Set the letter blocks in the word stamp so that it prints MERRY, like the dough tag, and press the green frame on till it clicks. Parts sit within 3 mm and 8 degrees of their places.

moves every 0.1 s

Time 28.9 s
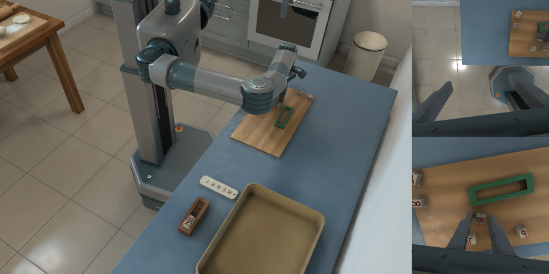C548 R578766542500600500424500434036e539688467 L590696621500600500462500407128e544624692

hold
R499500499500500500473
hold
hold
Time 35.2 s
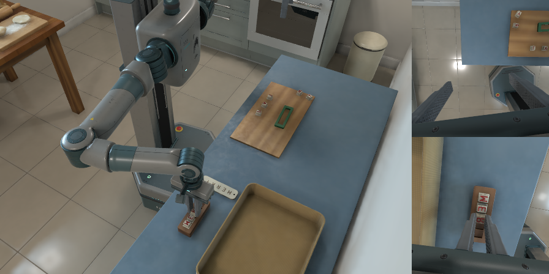C548 R488762403500600500413500549018e405698423 L590696620500600500462500407128e544624692

R500507501
R499505501
hold
hold
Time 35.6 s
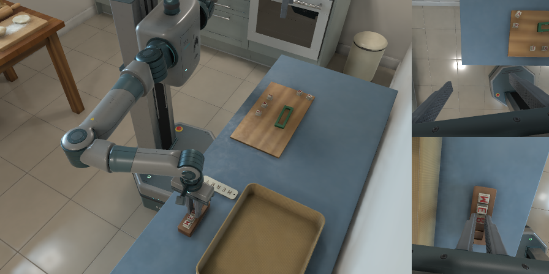C548 R488763403500600500413500549018e405698423 L590696620500600500462500407128e544624692

hold
hold
R500500501500500500515
hold
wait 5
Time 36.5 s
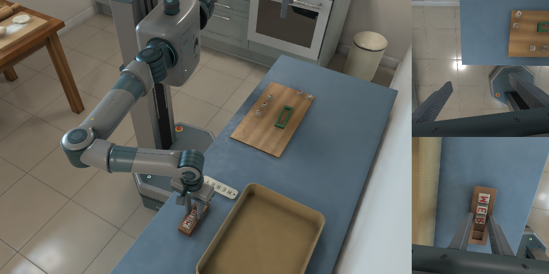C548 R488764403500600500413500549033e405698423 L590696620500600500462500407128e544624692

R499498501
R499496501500500500503
R499486502
R501477504
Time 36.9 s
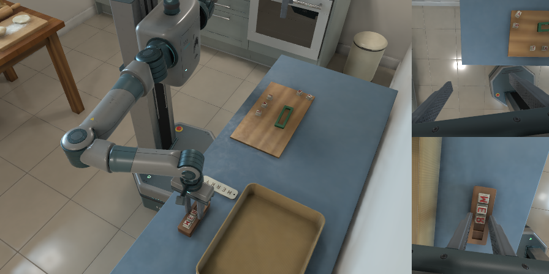C548 R487763403500600500413500549036e405698423 L590696620500600500462500407128e544624692

R507477510500503500500
R513484519499506500500
R522492531499510500500
R530497543500513500500
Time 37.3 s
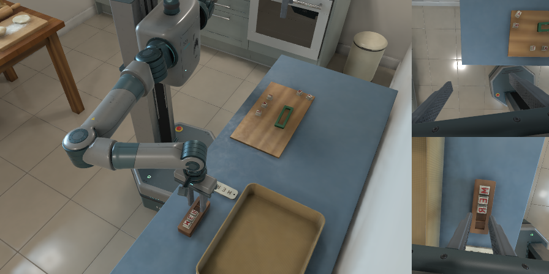C548 R491757408500600500416500553036e407697422 L590696620500600500462500407128e544624692

R537498553500517500500
R542499560500519500500
R544499563500520500500e550488487 Le501500500
R545499564501520500500
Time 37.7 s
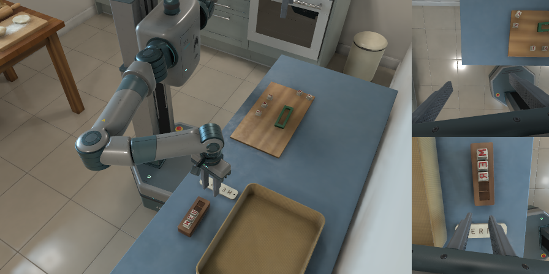C548 R504757424500600499427500568036e419696418 L590696620500600500462500407128e544624692

R546498565501521499500
R546498566501521500500
R546499566501521500500
R545499565501521500500e575486499
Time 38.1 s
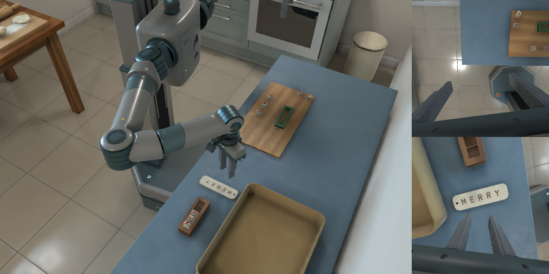C548 R518757444499600500444500583036e439691415 L590696621500600500462500407128e544624692

R545499565500521499500e576485503
R545499565500521499500e577485507
R545499565500521499500e579486512
R546499565501521499500e581488518
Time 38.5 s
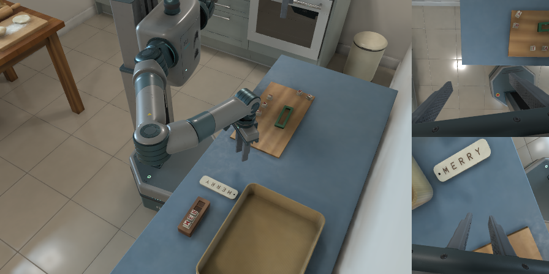C548 R533757463500600499464500593036e463686416 L590696621500600500462500407128e544624692

R546500564501521499500e580488523
R546499564501521499500
R545499564500520500500
R545499565500520500500
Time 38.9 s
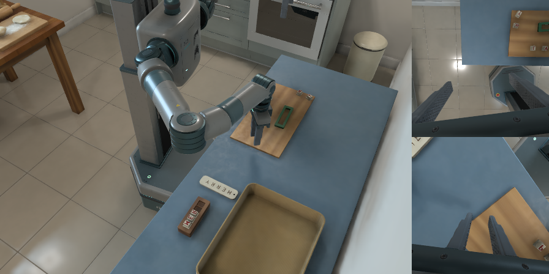C548 R548757483499600500486500599036e488683424 L590696621500600500462500407128e544624692

R545499565500520499500
R546499565501521499500e569494545
R545499564501521499500
R545499564500521499500
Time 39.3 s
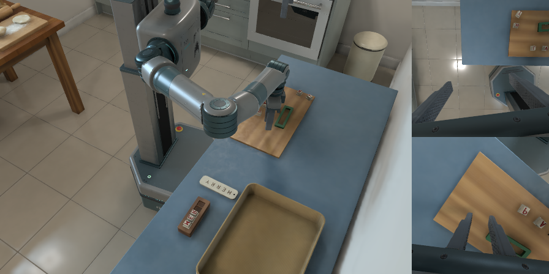C548 R561757500499600500505500600036e511680437 L590696621500600500462500407128e544624692

R545500564500521499500
R545500564500520499500
R545500564500520499500
R545499564501520499500
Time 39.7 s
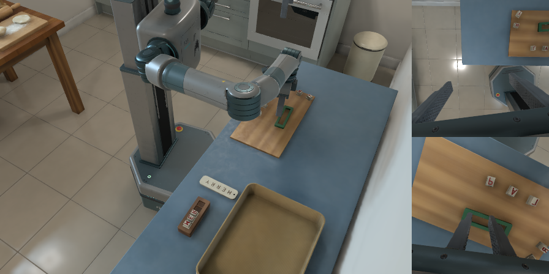C548 R577757522499600499530501595036e529680454 L590696621500600500462500407128e544624692

R545498564501521499500e543500564
R546498563500521498500
R546500563500521498500
R545501562500520498500
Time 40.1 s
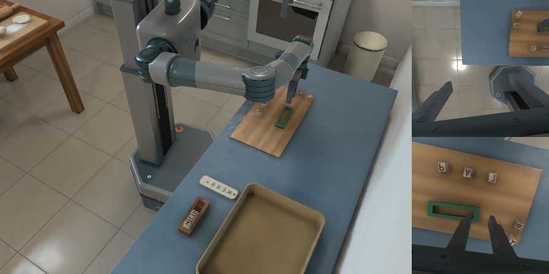C548 R592757542499600500550501586036e542680474 L590696621500600500462500407128e544624692

R540504556500518499500
R534507547500515499500
R525508535500511499500
R517508523501508498500
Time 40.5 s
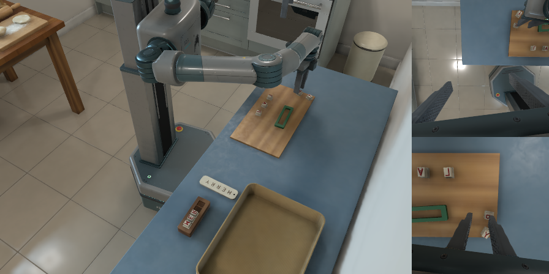C548 R604759558499600499565501576036e550683493 L590696621500600500462500407128e544624692

R509505513
R504503505
R501501502500501499500
hold
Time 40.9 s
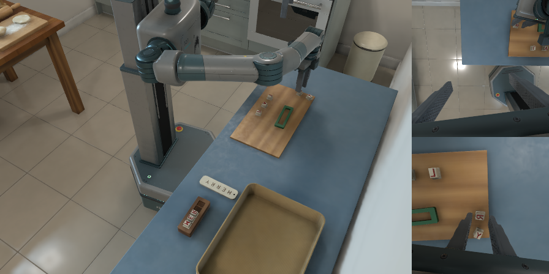C548 R607761561500600500568500573036e551684497 L590696621500600500462500407128e544624692

hold
R499499499
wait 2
R498499498
R498499497
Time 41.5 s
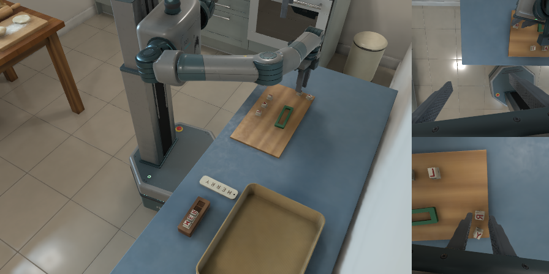C548 R607761561500600500568500573036e551684497 L590696621500600500462500407128e544624692

hold
hold
hold
hold
R498507500
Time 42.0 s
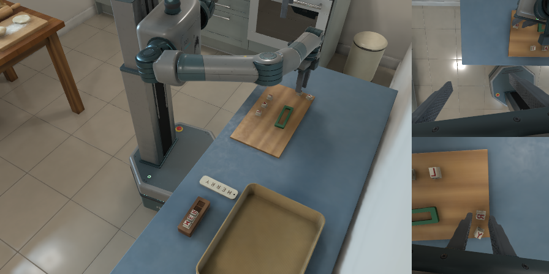C548 R607761561500600500568500573036e551684497 L590696621500600500462500407128e544624692

R498514500
R498516500
R499513500
R499508500
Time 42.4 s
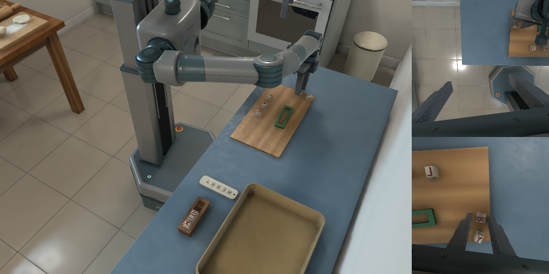C548 R606766561500600500568500573036e551686497 L590696621500600500462500407128e544624692

hold
hold
R499499500500500500473
hold
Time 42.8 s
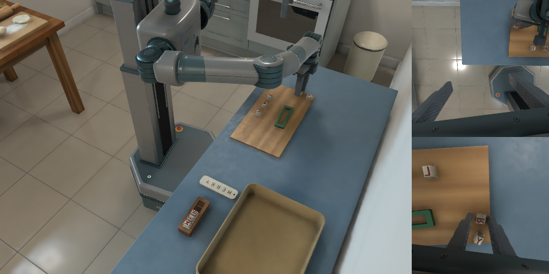C548 R606767561500600500568500573024e551687497 L590696621500600500462500407128e544624692

hold
hold
R498497499
R498486499
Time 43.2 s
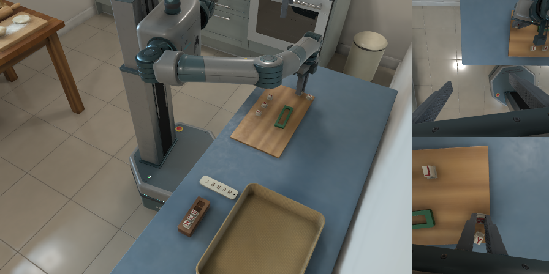C548 R607767561500600500568500573018e551687497 L590696621500600500462500407128e544624692

R497474497
R493467491500497500500
R486467482500494500500
R476476469500490500500
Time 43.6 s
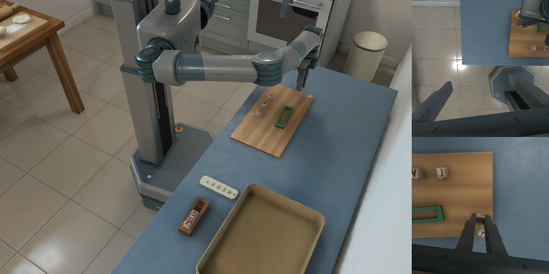C548 R604758558500600500565500576018e550682494 L590696621500600500462500407128e544624692

R468486458500486500500
R461494449500483501500
R457498443500481501500
R455498440500480501500
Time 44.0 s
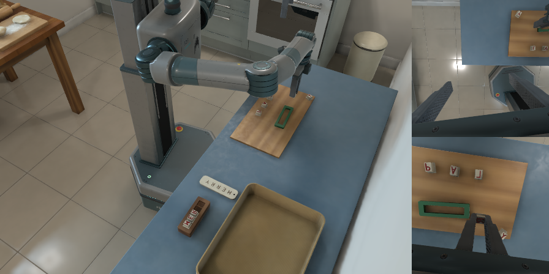C548 R593755543501600500551500586018e543679477 L590696621500600500462500407128e544624692

R453499438500480501500
R453499438500480501500e461499439
R452500438500480501500e457500440
R453500438500479501500e454501443
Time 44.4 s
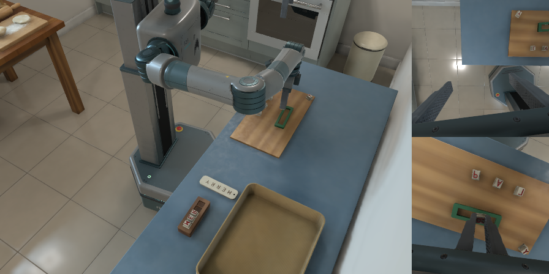C548 R579755524501600500531500595018e531679457 L590696621500600500462500407128e544624693

R452500438500479501500
R452500437500479501500
R452499437500479501500
R453499438500479501500
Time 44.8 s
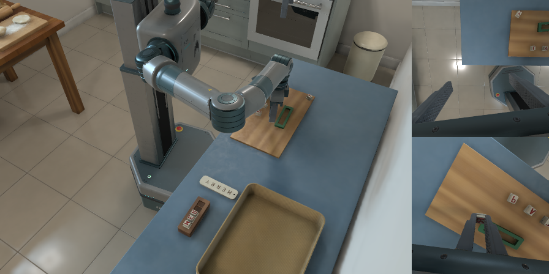C548 R564755505501600500509499600018e514680440 L590696621500600500462500407128e544624693

R453499438499479501500e437506455
R453500438499480501500e434505459
R453500438499480501500
R453500439500480501500
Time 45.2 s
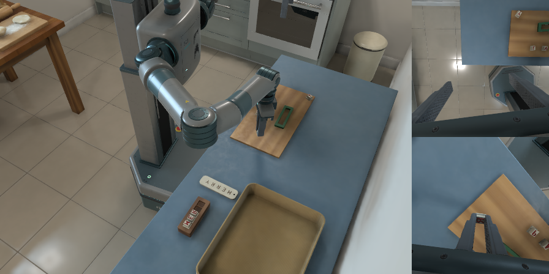C548 R550755486500600500487500599018e493682426 L590696621500600500462500407128e544624693

R453499439500479500500
R453499439500479500500
R453499438499479500500e424511480
R454499439499480501500e424509484
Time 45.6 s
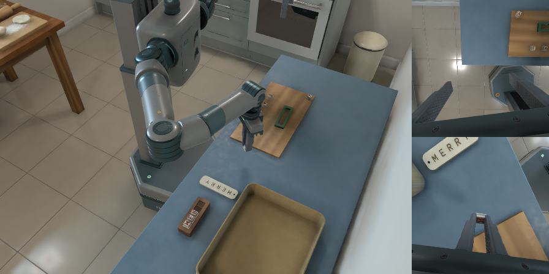C548 R535755467501600500465500594018e469686417 L590696621500600500462500407128e544624692

R454499439499480501500
R453500439500480501500
R453500439500479500500
R453500439500479500500
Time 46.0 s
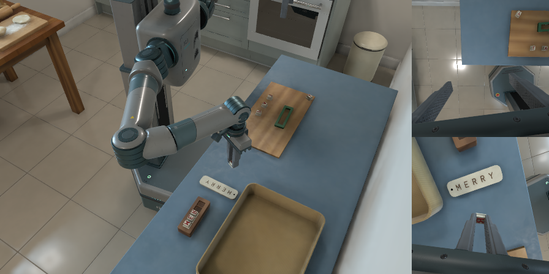C548 R521755448500600501445500584018e445689415 L590696621500600500462500407128e544624692

R453499439499479500500
R453499439499479501500
R453499439499479501500
R454500439499479500500
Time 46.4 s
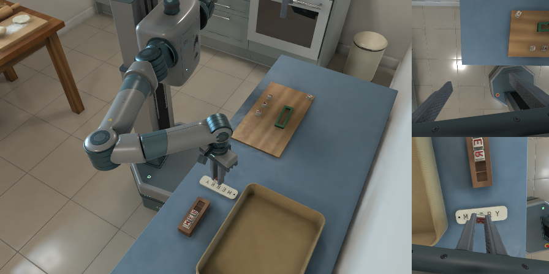C548 R506755429500600501428499569018e424694417 L590696621500600500462500407128e544624692

R455501440499480500500
R459502447499482500500
R464503455499485501500
R473504466499488501500
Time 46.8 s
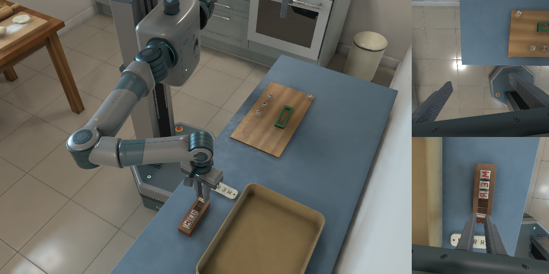C548 R494756412500600501416500555018e410697421 L590696620500600500462500407128e544624692

R481504477499492500500
R489503487499495500500
hold
hold
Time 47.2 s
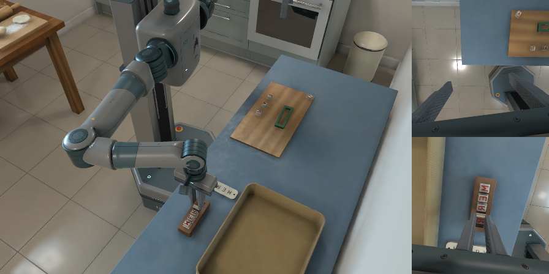C548 R490757408500600500413500550018e407698423 L590696620500600500462500407128e544624692

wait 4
R500499502
R500499503
hold
hold
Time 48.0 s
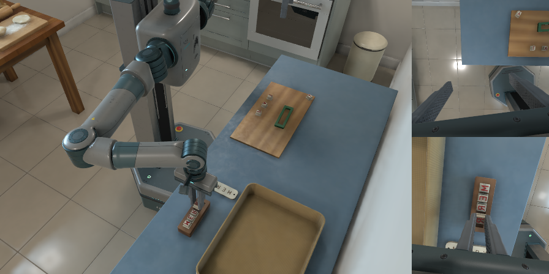C548 R490758408500600500413500550018e407698423 L590696620500600500462500407128e544624692

hold
hold
R500501501
R500503501
R500505501
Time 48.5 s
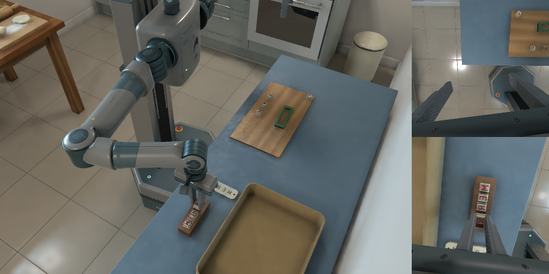C548 R490758408500600500413500550018e407698423 L590696620500600500462500407128e544624692

R500506501
R500506501
R500506501
R500506501
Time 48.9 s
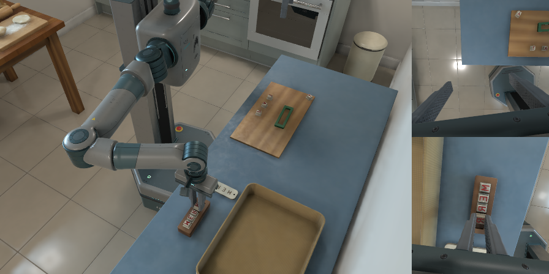C548 R490761408500600500413500550018e407698423 L590696620500600500462500407128e544624692

R499506501
R499506501
R499506501
R499505501
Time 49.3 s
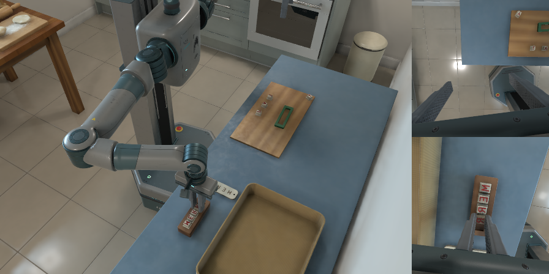C548 R490763408500600500413500550018e407698423 L590696620500600500462500407128e544624692

hold
hold
hold
R500499501500500500515
hold
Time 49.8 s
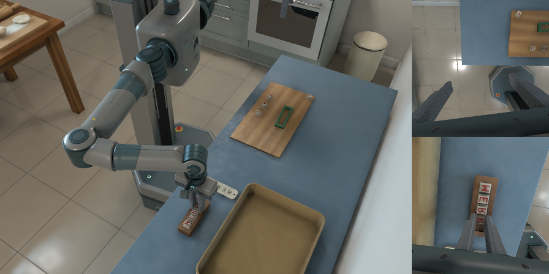C548 R490764408500600500413500550030e406698423 L590696620500600500462500407128e544624692

hold
hold
R499498501500500500503
R499489501
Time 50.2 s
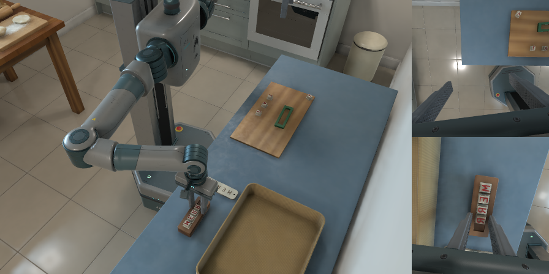C548 R490764408500600500413500550036e407698423 L590696620500600500462500407128e544624692

R500478502
R505476508
R512483516500501500500
R522491527500503500500
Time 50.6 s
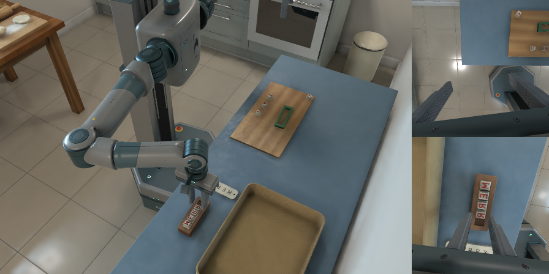C548 R491758409500600500413500550036e408697422 L590696620500600500462500407128e544624692

R531496538500504500500
R539498548500505500500
R544499554500506500500e547490487 Le501500499
R547499558500506500500
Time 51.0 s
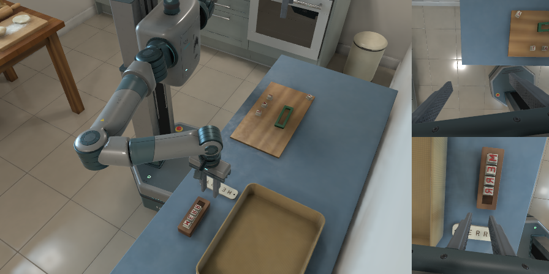C548 R503757422500600500416500554036e418696419 L590696620500600500462500407128e544624692

R548498559500506500500
R548498559500506500500
R548499560501506499500
R548499560501506499500e570485498
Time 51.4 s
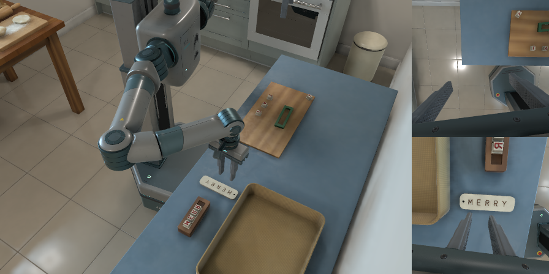C548 R516757438499600499419500559036e437692415 L590696620500600500462500407128e544624692

R548499560501506499500
R548499560500506499500
R548499560500507500500
R548499560500507500500
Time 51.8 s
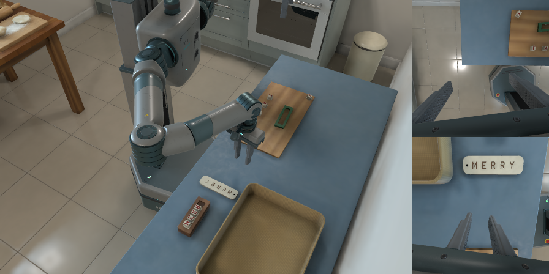C548 R534757458500600499424500565036e460687416 L590696621500600500462500407128e544624692

R548499559501506500500e577490519
R548499559501506499500e574489523
R548499559501506499500e575491529
R548499560500506499500
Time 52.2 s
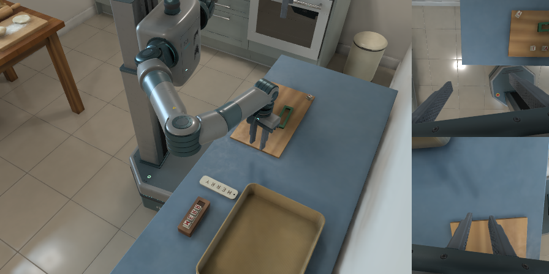C548 R549757476499600500429500570036e484684422 L590696621500600500462500407128e544624692

R548499560500506499500
R548499560500506499500
R548499559500506499500
R548499559501506499500e562496547
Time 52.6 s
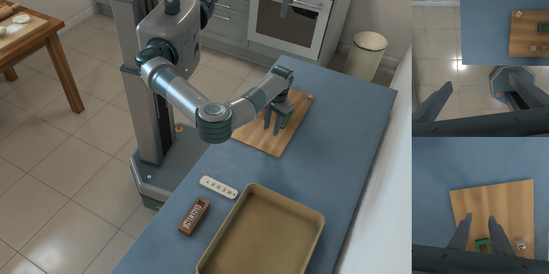C548 R565757494499600499434500575036e507683433 L590696621500600500462500407128e544624692

R548499559501506499500e559496550
R548499559500507499500e556497553
R548499559500507499500
R548499559500506499500
